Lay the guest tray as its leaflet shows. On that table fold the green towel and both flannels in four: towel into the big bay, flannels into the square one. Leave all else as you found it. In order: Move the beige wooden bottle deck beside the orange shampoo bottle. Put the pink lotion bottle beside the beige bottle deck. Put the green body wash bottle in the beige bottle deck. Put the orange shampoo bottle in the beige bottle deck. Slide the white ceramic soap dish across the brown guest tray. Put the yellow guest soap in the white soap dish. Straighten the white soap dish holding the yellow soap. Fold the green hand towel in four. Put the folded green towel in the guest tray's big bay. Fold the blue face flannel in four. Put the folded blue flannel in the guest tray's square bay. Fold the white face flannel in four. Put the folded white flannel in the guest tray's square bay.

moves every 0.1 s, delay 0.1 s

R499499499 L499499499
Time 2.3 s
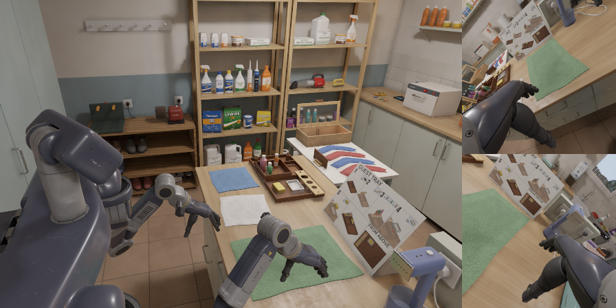C527 R556679415500600500594500533096t515488623i521606624m504606625r487607622l472604602e490677363 L476683467500600500406500467096t515512623i521394624m504394625r487393622l472396602e399689459

hold
Li501500500r500511501l500502501
Li502500500m501500500r500542494l502524507
Li502500500m502500500r502564467l506554496
Lr503552448l507561468
Lr502524456l504538454
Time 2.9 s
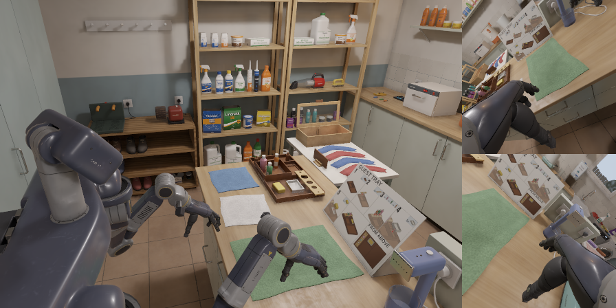C527 R556679415500600500594500533096t515488623i521606624m504606625r487607622l472604602e490677363 L476683467500600500406500467096t515512623i523395624m505394625r488437614l474422609e399689459

Ll502512463
Lr500500495l500500483
R500500498t500501500i500499500m500499500r500499500 Lt500499500i501502501m500501500r500499495l501500494
R508503498502499496500t500509501i500491501m500491500r500491500l500493504 L500491509500495500500t500497501i500504501
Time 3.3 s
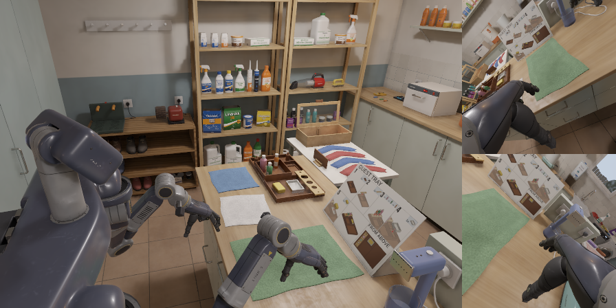C527 R556679415500600500594500533096t515488623i521606624m504606625r487607622l472604602e490677363 L476683467500600500406500467096t515512623i523394624m506394625r490461570l479461562e399689459

R520508498504499490500t500511501i500487501m500488500r500488500l500491505 L501478525500488500500t500490503i500508503m500505501r500500496l501499498
R526511500505498486500t500515501i500486501m500488500r500488500l501491504 L503469536500484500500t500495501i500502500m500501500r500500499l500499500e510469546
R526512503506497485500t500506500i500495500m500490500r500490500l501492503 L504466538500484500500t500486502i500504501m500506500r500500498l500500499e503457550
R524512505507496485500t500506500i500496500m500495500r500495500l500498501 L503465538500484500500t500499499i500501499m500503499r500499500l500500501e495448547
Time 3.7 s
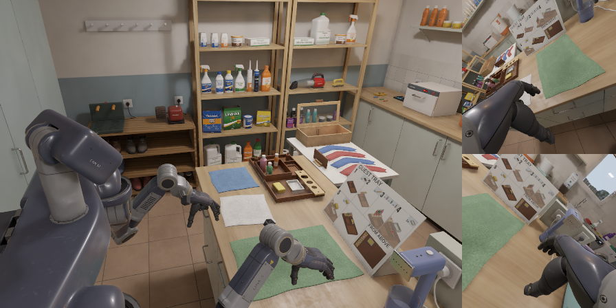C527 R564682416513599505593487535080t515499624i521593626m504595625r488595622l472596607e489681359 L477675477500600500412500453091t515505625i523401626m506397626r490460566l479461559e402681472

R521512506507495485500t500502500i500501500m500500499r500497500l500497501 L502465537501483500500t500500499i500503500m500504500e491444540
R519511505507495486500t500510500i500495500m500499500l500498501 L502466537501483499500t500502499i500502499m500505500r500500501e490442532
R518510504508495486500t500501500i500501500m500499500r500499500 L502466537500483500500t500497500i500501500m500503500e493446525
R516510503508495486500t500507500i500496500m500497500 L502466537500483500500t500483501i500507501m500509500r500500498l500500498e500451519
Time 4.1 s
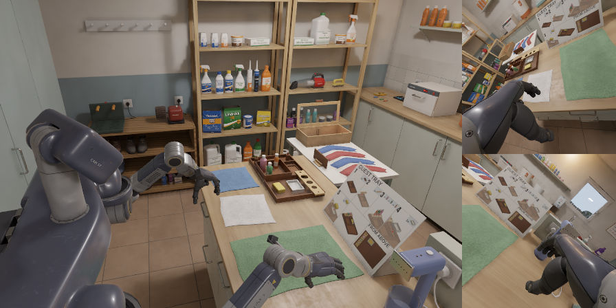C527 R575687419533593516585463538070t515506624i521590626m504591625r488590622l472591608e486686353 L479660494500600500426500432085t515502624i523403626m506402625r490459566l479461560e399657490

R515509503508494487500t500496500i500501500 L503466537501483500500t500498500i500502500m500501500r500500499l500501500e501452514
R513509503508494487500t500497500i500499500m500499500 L502467538501483500500t500489500i500507500m500507500r500500499l500500499e506458510
R511508502508494487500i500501500 L502467537500483500500t500503499i500500499m501503500r500500501l500500501e508458508
R508508502508494487500 L501475526500488499500i500503499e504465504
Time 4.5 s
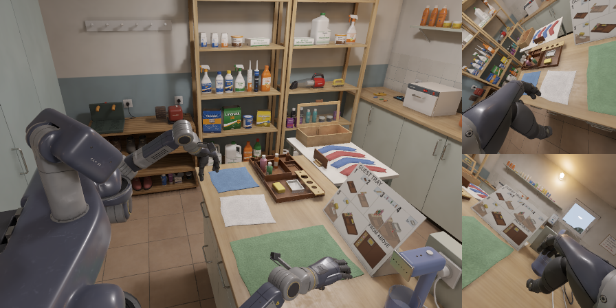C527 R583691422549582530572443540066t515507625i521588626m504588625r488589622l472591609e483689347 L480645512500600500447499415071t515494625i523408626m506407625r490460565l478461559e400636496

R507505501509493487500 L500488510501495499500t500489499i500506500m500507499r500500499l501500500
R505501499508493488500 L499497501t500502500i500501500m500501500r500500501l501500500
R504498497506493490500 L499500498501500500500m500499500
R502491496505493492500 Lr500500501
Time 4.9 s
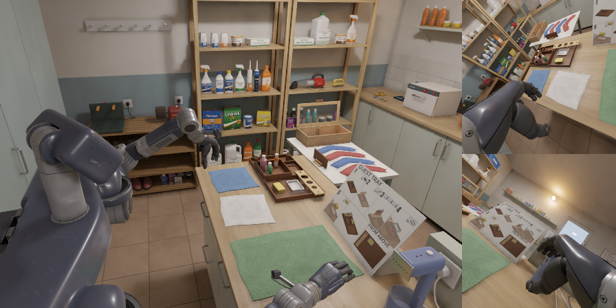C527 R586693423559568544556426538068t515506624i521588626m504588625r488589622l472591609e483692341 L481639519500600499456500410059t515487624i523413625m506414625r490460565l479461559e400627497

R501490493503493495500
R498489492500492498500
R496488489498492500500
R494484486496491501500
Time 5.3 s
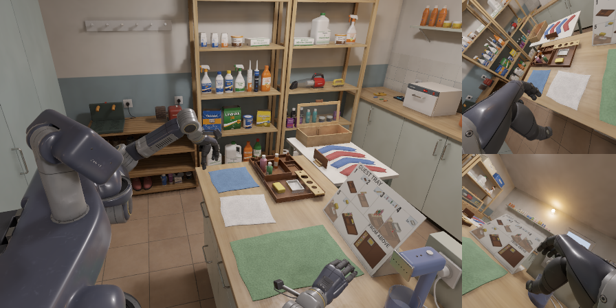C527 R587689421559560553545420541068t515506624i521588626m504588625r488589622l472591609e492688327 L481639519500600500456500410069t515495625i523411625m506411625r490460566l479461559e400627497

R490478482494490503500
R486475477492489505500
R481475474490490506500
R477476472488491507500
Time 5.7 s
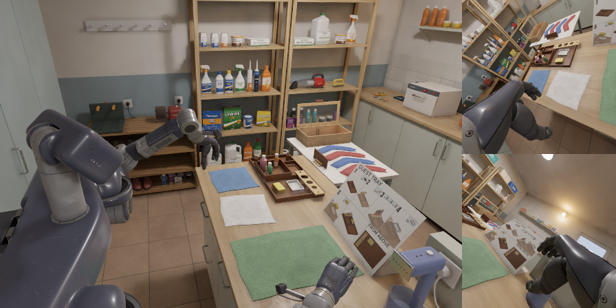C527 R583680414549567556540426553068t515506624i521588626m504588625r488589622l472591609e506673305 L481639519500600500456500410069t515495625i523411625m506411625r490460566l479461559e400627497

R474476472488492508500
R472476472488493509500
R471475472487493509500e505410474
R470475472487494508500e495424480 Le501499501
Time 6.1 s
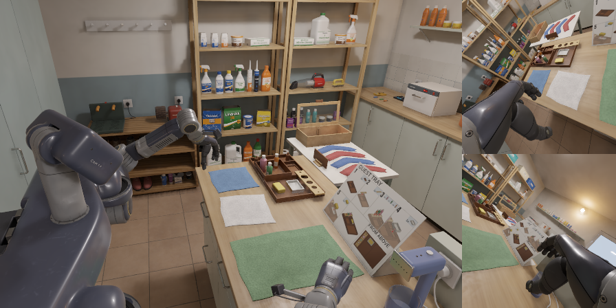C527 R572671401535581548541441570068t515506624i521588626m504588625r488589622l472591609e514641286 L481639519500600500456500410069t515495625i523411625m506411625r490460566l479461559e400627497

R468475474488494508500
R466475475488494508500
R465475475489494507500
R465477475489495507500
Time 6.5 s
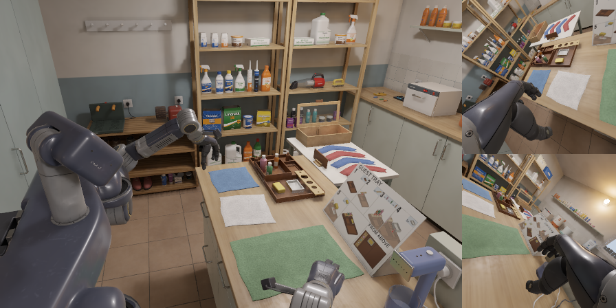C527 R559661388520592533542461582068t515506624i521588626m504588625r488589622l472591609e509616277 L481639519500600500456500410069t515495625i523411625m506411625r490460566l479461559e400627497

R465477476488495507500e487493487
R465477476488495506500e491501491
R465478476488495506500e493505492
R464479477488496506500e495501496
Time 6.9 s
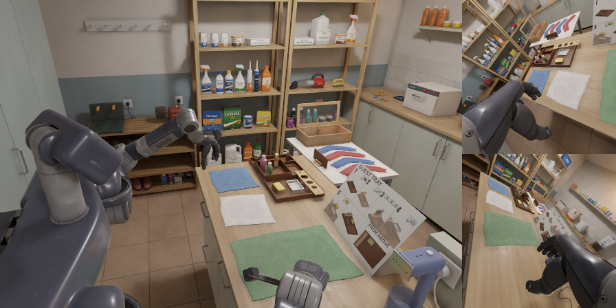C527 R543652376509598517539481590068t515506624i521588626m504588625r488589622l472591609e501612270 L481639519500600500456500410069t515495625i523411625m506411625r490460566l479461559e400626497

R464479477488497506500e496499497
R473484483491497504500e498498499
R488492493e501499501
R497497499499499500500
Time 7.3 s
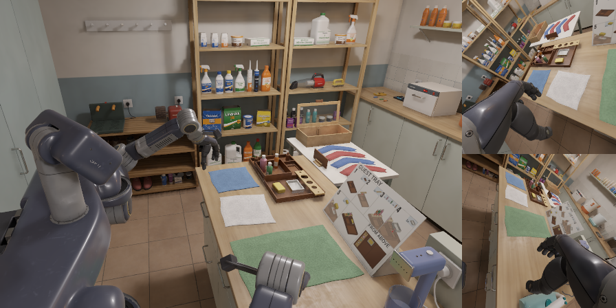C527 R529645365500600501536499593068t515506624i521588626m504588625r488589622l472591609e498612268 L481639519500600500456500410069t515495625i523411625m506411625r490460566l479461559e400626497

hold
hold
hold
hold
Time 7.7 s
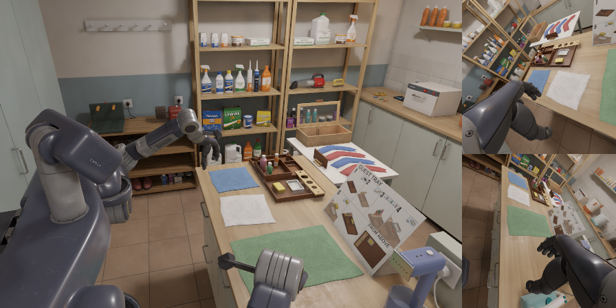C527 R529645365500600500536500593068t515506624i521588626m504588625r488589622l472591609e499612268 L481639519500600500456500410069t515495625i523411625m506411625r490460566l479461559e400626497

R498498499 L497498498
R498498499
hold
hold
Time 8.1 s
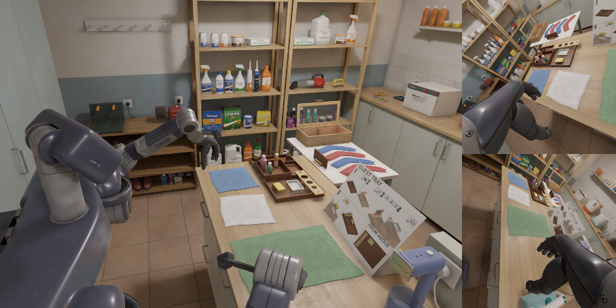C527 R528644365500600500535500593068t515506624i521588626m504588625r488589622l472591609e499612268 L481639518500600500456500410069t515495625i523411625m506411625r490460566l479461559e400626497

hold
R499503499e501504501 L499504499e503506501
R499510499e501511501 L499510499e502512501
R499517499e501517501 L499516499e502517500
R499522499e501520500 L499521500e500521501
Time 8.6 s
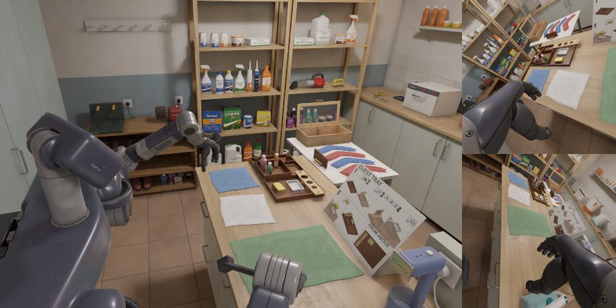C527 R528647365500600500535500593068t515506624i521588626m504588625r488589622l472591609e499614268 L481642518500600500456500410069t515495625i523411625m506411625r490460566l479461559e400629497

R499521499e501520500 L499521499e500520500
R499516499e501517501 L499517499e501516500
R499515499e501515501 L499514499e501514501
R499515499e501515501 L499514499e501514501
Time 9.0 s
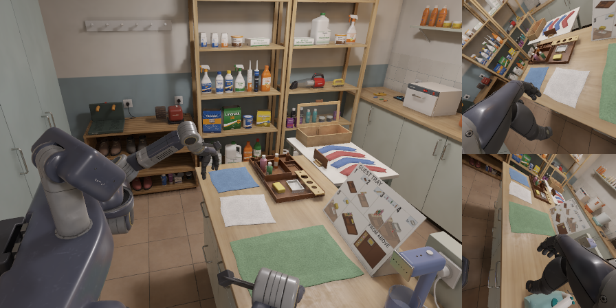C527 R528656365500600500535500594068t515506624i521588626m504588625r488589622l472591609e499622268 L481651519500600500456500410069t515495625i523411625m506411625r490460566l479461559e400638497

R499516499e501516501 L499515499e501516500
R499514499e501515501 L499515499e501515500
R499513499e501514501 L499513499e501513501
R499514499e501515502 L499513499e501514501
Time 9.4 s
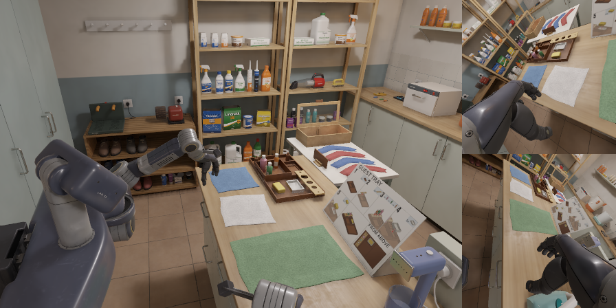C527 R528663365500600500535500594068t515506624i521588626m504588625r488589622l472591609e499629268 L481658518500600500456500410069t515495625i523411625m506411625r490460566l479461559e400644497

R499516499e501517501 L499516499e502517501
R499516499e501516501 L499516499e502517501
R499514500e501514501 L499514499e502515500
R499514499e501514501 L499513499e501514501
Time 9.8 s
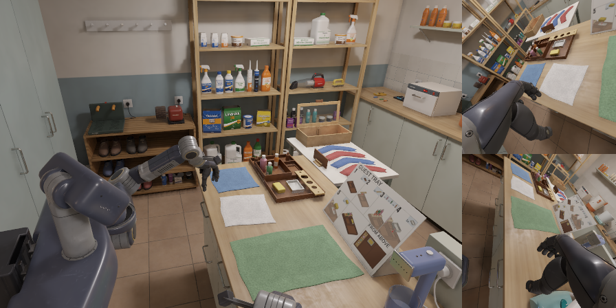C527 R528670365500600500535500594068t515506624i521588626m504588625r488589622l472591609e499636268 L481665518500600500456500410069t515495625i523411625m506411625r490460566l479461559e400651497

R499514499e500514501 L499513499e501513500
R499515499e500517501 L499515499e501516501
R500513499e501518502 L499514499e503516501
R500508499 L500508499e504511501
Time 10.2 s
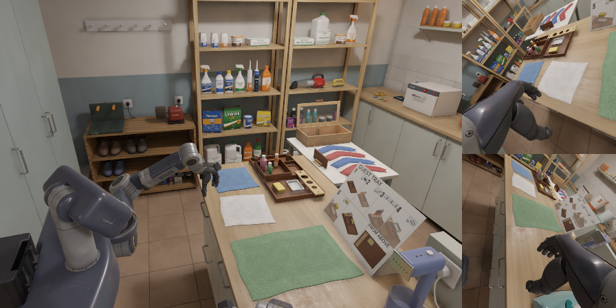C527 R528677365500600500535500593068t515506624i521588626m504588625r488589622l472591609e499643268 L480672518500600500456500410069t515495625i523411625m506411625r490460566l479461559e400658497

Re501503501 Le502503500
hold
L498500499
hold
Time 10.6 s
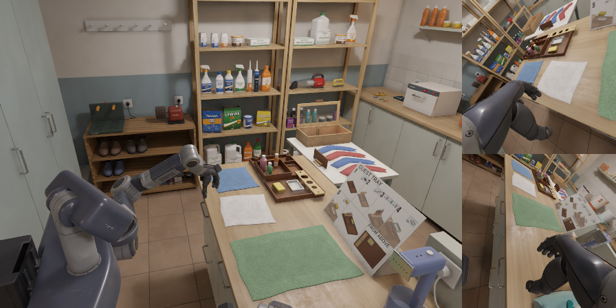C527 R528678365500600500535500594068t515506624i521588626m504588625r488589622l472591609e499646268 L481673518500600500456500410069t515495625i523411625m506411625r490460566l479461559e400661497

hold
Re503505502
Re507516503
Re511524506
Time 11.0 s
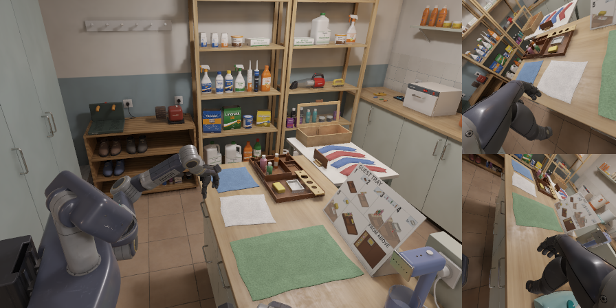C527 R528678365500600500535500594068t515506624i521588626m504588625r488589622l472591609e499647268 L481673518500600500456500410069t515495625i523411625m506411625r490460566l479461559e400661497

Re512528507
hold
Re504506504
hold
